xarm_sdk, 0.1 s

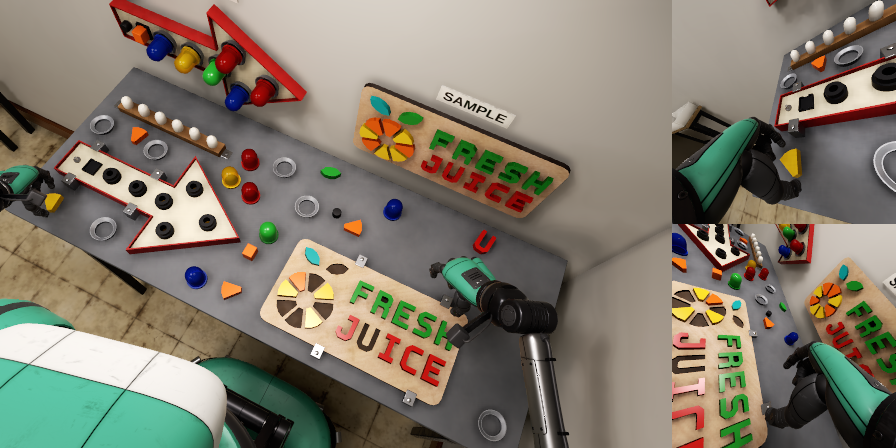R 477 -291 143, 0 0 -100, 64 77 0, 44, tips 15 6 125, 15 87 126, 7 43 74, -10 40 66, -21 39 60. L 313 585 35, 1 0 -100, -87 -49 -1, 36, tips 15 -12 124, 15 -82 125, 6 -44 74, -10 -40 66, -21 -39 60. Base. Camera 158 -150 960, 39 12 -91, 43 -90 7
right.set_servo_cartesian([477.5, -290.8, 143.0, 179.8, 0.1, 140.1])
right.set_gripper_position(387)
right.move_thumb(14.7, 6.4, 124.5)
right.move_index(15.0, 86.9, 125.5)
right.move_middle(6.6, 43.2, 73.9)
right.move_ring(-9.9, 40.4, 66.2)
right.move_little(-21.5, 38.8, 59.7)
left.set_servo_cartesian([312.7, 585.1, 35.1, -179.2, -0.1, -60.9])
left.set_gripper_position(319)
left.move_thumb(15.1, -11.7, 124.3)
left.move_index(15.4, -81.9, 125.3)
left.move_middle(6.1, -43.5, 74.3)
left.move_ring(-9.9, -40.2, 66.1)
left.move_little(-21.4, -39.2, 59.9)
base.move(0.0, 0.0, 0.0)

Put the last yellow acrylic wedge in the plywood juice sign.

right.set_servo_cartesian([477.6, -290.7, 142.9, 179.8, 0.1, 140.1])
right.set_gripper_position(388)
right.move_thumb(14.7, 6.5, 124.5)
right.move_index(15.0, 87.0, 125.5)
right.move_middle(6.6, 44.0, 73.3)
right.move_ring(-9.9, 40.7, 66.1)
right.move_little(-21.6, 38.8, 59.3)
left.set_servo_cartesian([312.9, 585.2, 22.8, -178.8, -0.1, -60.6])
left.move_thumb(15.3, -11.4, 124.5)
left.move_index(15.5, -82.1, 125.3)
left.move_middle(6.3, -43.5, 74.7)
left.move_ring(-10.0, -40.0, 66.6)
left.move_little(-21.2, -39.3, 60.0)
base.move(-0.1, 0.1, 0.0)
